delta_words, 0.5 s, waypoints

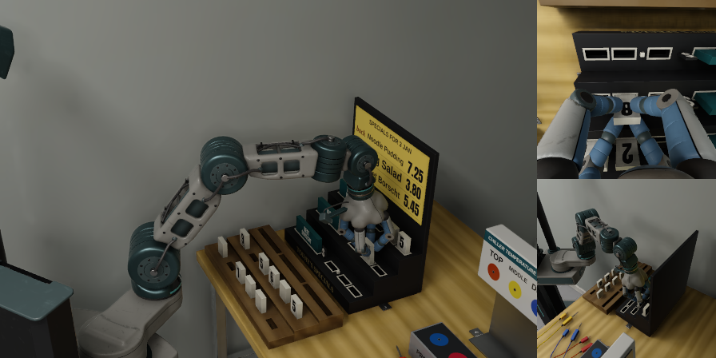R 236 980 1427, 18 97 14, 33 -20 92, 19, tips 0 -20 156, 20 0 156, 0 18 156, -19 0 156. Base. Camera 1101, 0 49 87, 100 0 0

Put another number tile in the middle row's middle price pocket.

R right 1 down 13 away 1 tipright 1 close 15t500505498i490498495m502493497r506498497 B500500500
